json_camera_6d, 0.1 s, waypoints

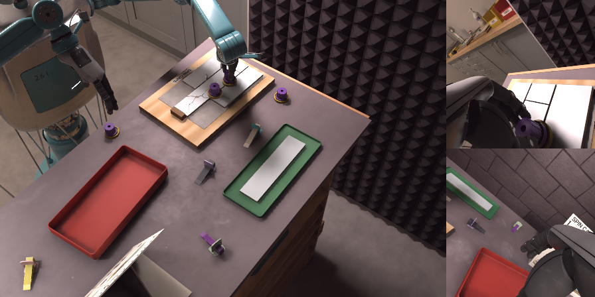R -309 -133 1235, 3 62 79, 69 56 -47, 96, tips 15 -12 123, 21 106 124, 4 106 125. L 19 -234 1529, 3 61 79, 23 77 -60, 21, tips 14 -29 124, 23 -64 125, 6 -64 124. Base. Camera 1130, -3 -62 -79
{"right": {"position": [-0.309, -0.133, 1.235], "rotation": [0.727, -0.556, 0.403, 0.686, 0.559, -0.466], "gripper": 0.096, "thumb": [0.015, -0.012, 0.123], "index": [0.021, 0.106, 0.124], "middle": [0.004, 0.106, 0.125]}, "left": {"position": [0.019, -0.234, 1.529], "rotation": [0.973, -0.201, 0.111, 0.228, 0.768, -0.598], "gripper": 0.021, "thumb": [0.014, -0.029, 0.124], "index": [0.023, -0.064, 0.125], "middle": [0.006, -0.064, 0.124]}, "base": [0.000, 0.000, 0.000]}

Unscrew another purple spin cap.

{"right": {"position": [-0.309, -0.133, 1.236], "rotation": [0.727, -0.556, 0.403, 0.686, 0.559, -0.466], "gripper": 0.096, "thumb": [0.015, -0.012, 0.123], "index": [0.021, 0.106, 0.124], "middle": [0.004, 0.106, 0.125]}, "left": {"position": [0.019, -0.235, 1.529], "rotation": [0.982, -0.167, 0.089, 0.186, 0.771, -0.608], "gripper": 0.008, "thumb": [0.015, -0.030, 0.124], "index": [0.023, -0.065, 0.125], "middle": [0.006, -0.064, 0.124]}, "base": [0.000, 0.000, 0.000]}
